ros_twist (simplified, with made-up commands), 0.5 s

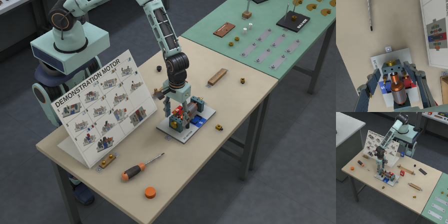R 571 49 83, 0 0 -100, -100 -1 0, 74. Base. Camera 1276 -914 1301, -43 56 -71, 79 61 0

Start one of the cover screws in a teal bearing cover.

twist: {linear: {x: -0.027, y: 0.185, z: 0.049}, angular: {x: 0.00, y: 0.00, z: 1.42}}
gripper: {position: 0.074}
cmd_vel: {linear: {x: 0.000, y: 0.000}, angular: {z: 0.000}}
